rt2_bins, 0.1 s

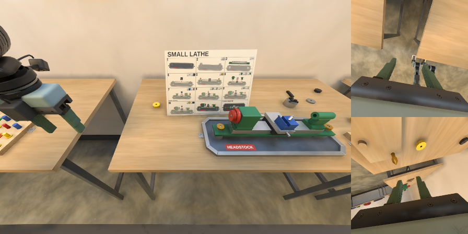R 495 -857 137, 32 -74 -59, 95 28 15, 36. L 397 298 192, 1 0 -100, 1 -100 0, 69. Base. Head 0 46. Camera 198 0 442, 69 0 -72, 0 -100 0

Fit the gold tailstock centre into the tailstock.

0 127 122 120 125 132 133 172 128 128 128 128 128 128 96 128 128 128 128 128
